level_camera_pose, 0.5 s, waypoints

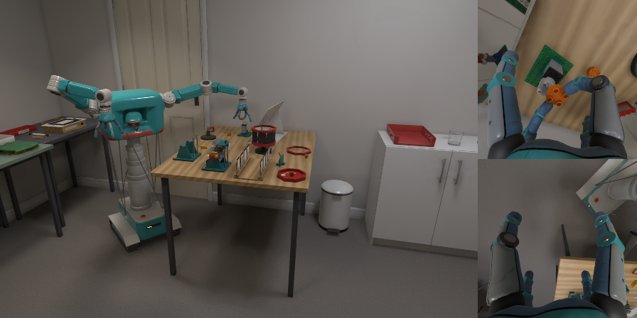R -728 490 1757, 0 100 0, 81 0 59, 126, tips 0 -73 123, 72 0 123, 0 72 123, -72 0 123. L 26 582 2505, -1 100 0, -56 -1 -83, 27, tips 0 21 111, 76 0 121, 0 -19 111, -81 0 120. Base. Camera 714, 0 34 94, 100 0 0
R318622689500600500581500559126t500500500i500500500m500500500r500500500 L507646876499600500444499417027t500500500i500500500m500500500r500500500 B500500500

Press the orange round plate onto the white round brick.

R318623689500600500581500559126 L511648879500600500444500417013t500497498m500506497r497500497 B500500501
